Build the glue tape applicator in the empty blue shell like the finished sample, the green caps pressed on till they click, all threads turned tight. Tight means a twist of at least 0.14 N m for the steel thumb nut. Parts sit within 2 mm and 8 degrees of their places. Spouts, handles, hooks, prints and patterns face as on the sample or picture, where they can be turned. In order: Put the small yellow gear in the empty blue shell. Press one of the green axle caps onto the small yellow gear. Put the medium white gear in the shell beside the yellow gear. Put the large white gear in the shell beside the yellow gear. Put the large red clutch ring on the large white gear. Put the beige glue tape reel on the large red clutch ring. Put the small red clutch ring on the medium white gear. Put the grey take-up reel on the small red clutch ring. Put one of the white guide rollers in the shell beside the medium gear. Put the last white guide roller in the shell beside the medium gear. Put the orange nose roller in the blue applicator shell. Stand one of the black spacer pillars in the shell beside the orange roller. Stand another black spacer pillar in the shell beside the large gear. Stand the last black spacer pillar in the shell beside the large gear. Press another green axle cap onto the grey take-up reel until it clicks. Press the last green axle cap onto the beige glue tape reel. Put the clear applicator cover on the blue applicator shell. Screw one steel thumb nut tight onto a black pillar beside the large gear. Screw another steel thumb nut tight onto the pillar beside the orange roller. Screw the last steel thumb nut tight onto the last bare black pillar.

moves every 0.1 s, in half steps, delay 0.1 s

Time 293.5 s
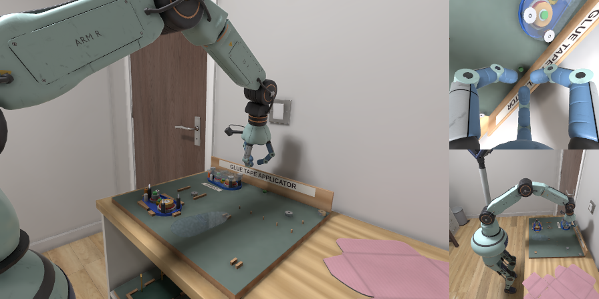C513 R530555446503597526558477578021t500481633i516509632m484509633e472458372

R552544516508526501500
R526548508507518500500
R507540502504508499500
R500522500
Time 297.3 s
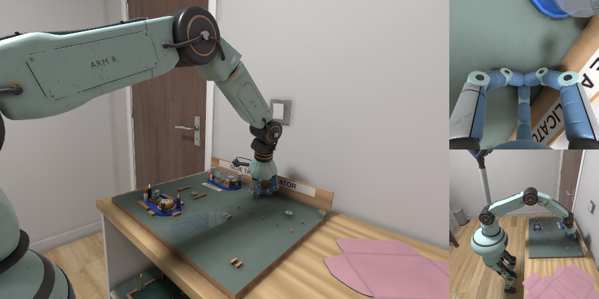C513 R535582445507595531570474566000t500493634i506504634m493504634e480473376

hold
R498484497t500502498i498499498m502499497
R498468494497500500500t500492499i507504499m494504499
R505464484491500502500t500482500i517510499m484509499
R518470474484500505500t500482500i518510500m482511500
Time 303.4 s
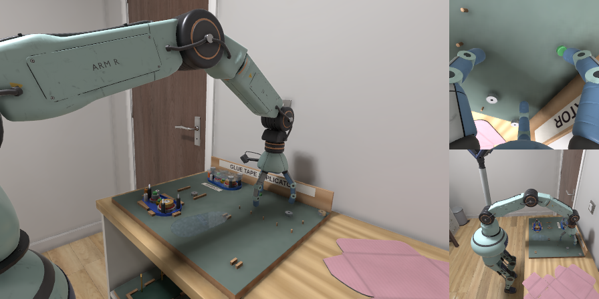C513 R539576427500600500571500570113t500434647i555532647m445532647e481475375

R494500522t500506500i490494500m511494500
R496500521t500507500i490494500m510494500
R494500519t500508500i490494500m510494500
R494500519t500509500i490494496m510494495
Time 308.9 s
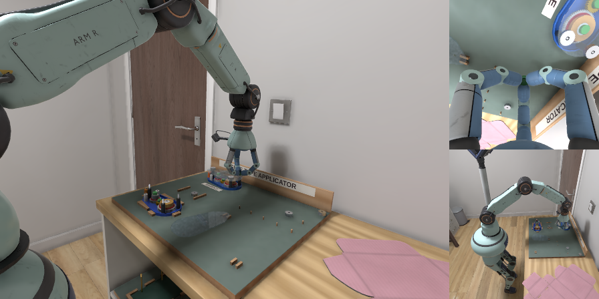C513 R510562432500600500576500565008t500488631i511506632m489506632e464453374

R403500457
R403500457498502501500
R402500458498502501500
R402500458498504501500
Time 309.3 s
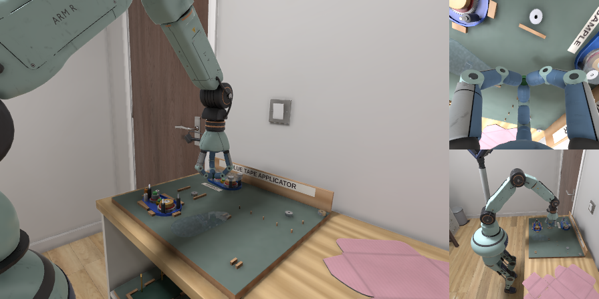C513 R491562424500600500577500563008t500488631i511506632m489506632e456444370

R406500460
R405500459500504500500
R407502459i495496496
R428520467498502501500
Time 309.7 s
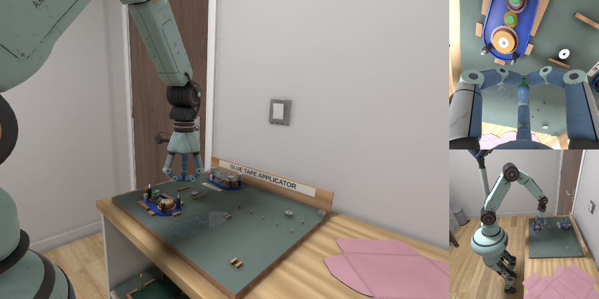C513 R470562415501600500579499561008t500488631i511506632m489506632e446435364

R453540480500504503500
R478544491
R493540498
R499522498
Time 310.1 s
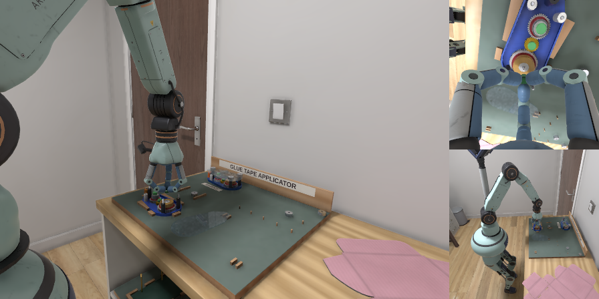C513 R461571412500600500580500560008t500488632i511505632m490506632e443436367

R500506500
hold
hold
R500502500
R500506500
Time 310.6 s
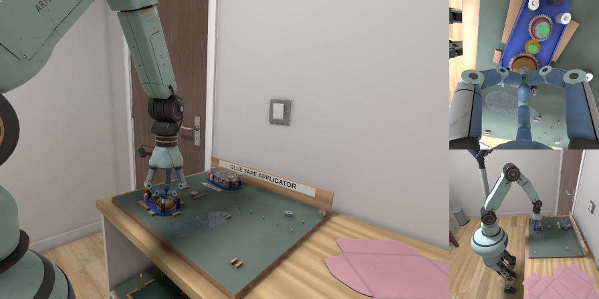C513 R461572411500600500580500560008t500488632i511505632m490506632e444436367

R498510501
R498510501
R500510500
R500510500
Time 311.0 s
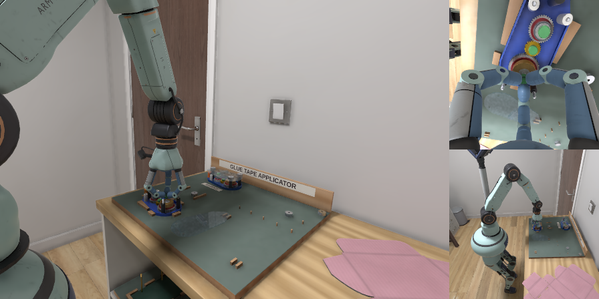C513 R460574412499600500580500560008t500488632i511505632m490506632e444437368

R502508499
R500508500
R500506500
hold
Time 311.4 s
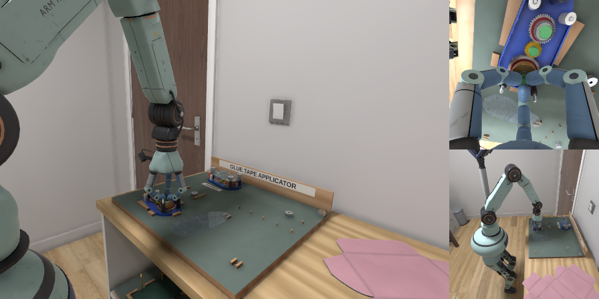C513 R461576412499600500580500560008t500488632i511505632m490506632e445439370

hold
R500506500t500505497i493495495m507495495
R500512500t500510493i486492489m513491489
R500518500t500514490i482490485m517489485
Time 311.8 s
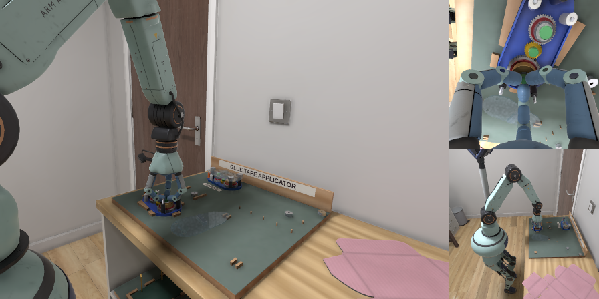C513 R461576412500600501580500560008t500488631i511505631m490505631e445439370

R500522500
R500522500i481490484m519490484
hold
hold
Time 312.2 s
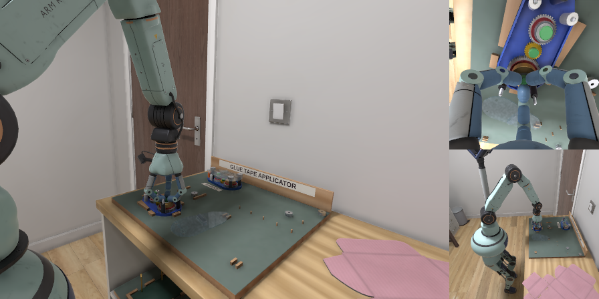C513 R461576412500600501580500560009t500488631i511505631m489506631e445439370

R500514500497500500500
R500510500
R500504500
R500500500
R500498500
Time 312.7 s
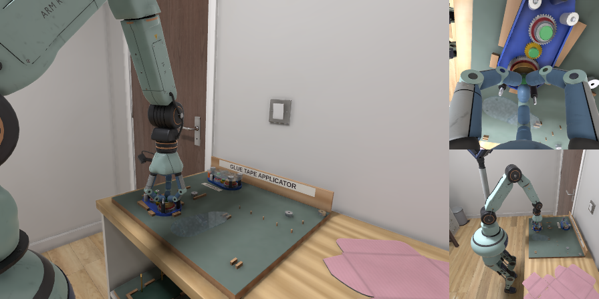C513 R461576412500600500580500560008t500488631i511505631m489506632e445439370

R500496500
hold
hold
hold
R500502500t500511492i484491487m516491487
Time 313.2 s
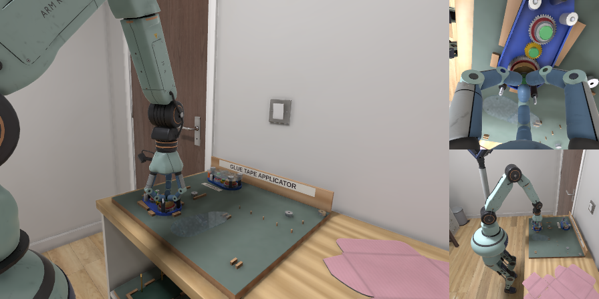C513 R461576412500600500580500560008t500488632i511506632m490506632e445439370

R500506500t500509493i487493489m513493489
Rt500507494i488494491m511494491
Rt500506495i490495492m510495492
Rt500505496i491495493m509495493
Ri492496494m508496494
Rt500504498i494497496m506497496
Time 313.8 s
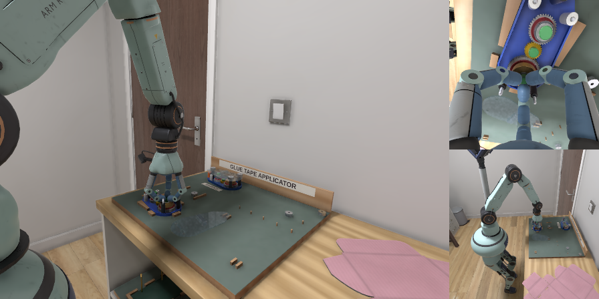C513 R461576412500600500580500560008t500487632i511505632m490505632e445439370

Rt500501499i498499499m502499499
Rt500499500i501501500m499501500
Rt500497500i503502500m497502500
Rt500494500i505503500m495503500
Rt500488501i511507501m489507501
Ri509506501
hold
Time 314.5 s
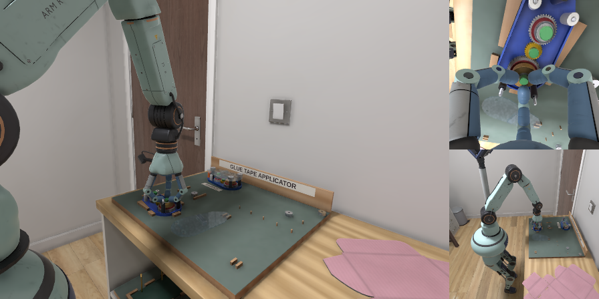C513 R461577412500600500580500560025t500478632i518510632m482510632e445439370

hold
hold
hold
R500498500
R500494500
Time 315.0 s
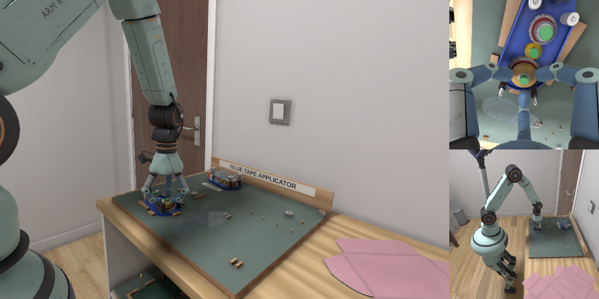C513 R461576412500600500580500560035t500474632i522513633m478513633e445439370

R500482500
R503468498
R516454491500504500500
R533450478500508500500
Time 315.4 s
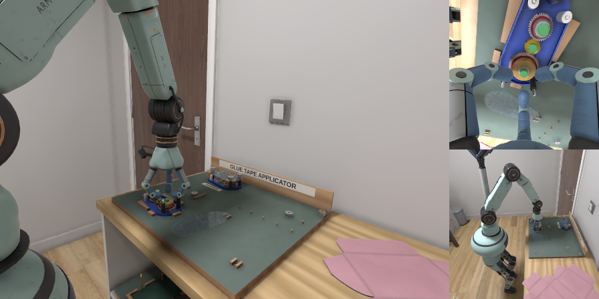C513 R462570411500600500581500559035t500474632i522513633m478513633e444435366

R557466463500508500500
R576488451500508500500
R587498446500510500500
R585504447500510500500
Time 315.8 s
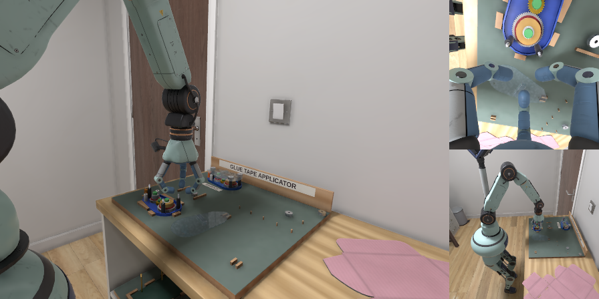C513 R475565402500600500584500554035t500474632i522513633m478513633e447433359

R571520455499510498500
R555536464499510498500
R533542481499510498500
R514538492499510498500
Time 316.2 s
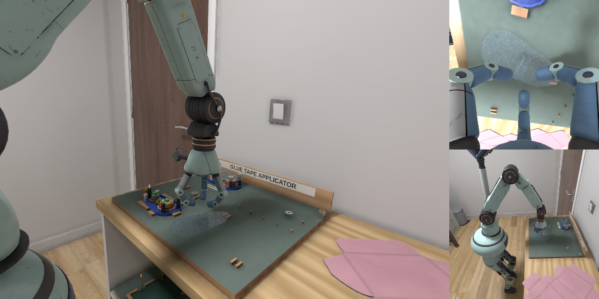C513 R489572393499600500588501547035t500474632i522513633m478513633e457436358

R503522498
hold
R497500500500500500500
R498500501
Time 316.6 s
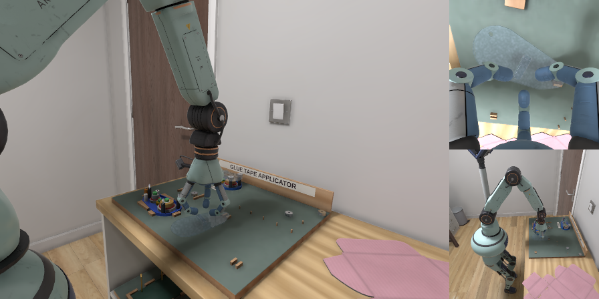C513 R490575392500600500589500545035t500474632i522513633m478513633e459438359

R500504500
R498516501506492495500
R497528502511486492500
R500528503
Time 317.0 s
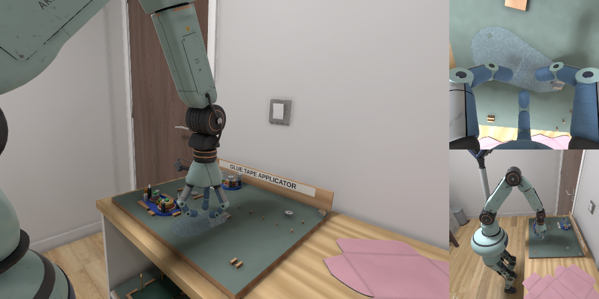C513 R489578393503600504587496549035t500474632i522513633m478513633e459439360

R498526501504496499500
R500514500
R500504500500500500500
hold
